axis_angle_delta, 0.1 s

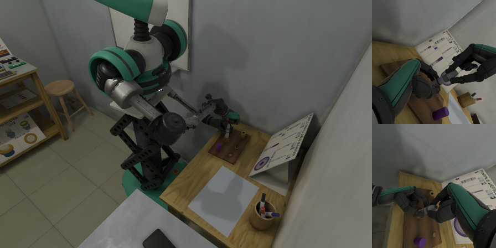R 413 169 138, 4 5 -100, 61 79 7, 7, tips 15 27 125, 17 53 126, 6 45 69, -10 42 62, -22 41 56. L 412 172 82, 66 -76 0, -76 -66 1, 15, tips 15 -29 124, 24 -58 125, 7 -59 126, -10 -43 56, -22 -42 51. Base. Camera 588 -732 916, -33 68 -66, 89 45 1

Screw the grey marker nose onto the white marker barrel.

right position: 0.0 -0.1 0.0; rotation: -0.80 0.38 -0.47 0.1; gripper: 1.1; thumb: 0.2 -0.2 -0.1; index: -0.2 0.8 0.0; middle: 0.0 0.0 0.0; ring: 0.0 0.0 -0.1; little: 0.0 0.0 0.0
left position: 0.0 0.1 0.0; gripper: 0.0; thumb: 0.1 -1.8 -0.5; index: -0.2 1.0 -0.3; middle: -0.1 0.8 -0.3; ring: 0.0 0.1 0.0; little: 0.0 0.0 0.0
base: 0.0 0.0 0.0
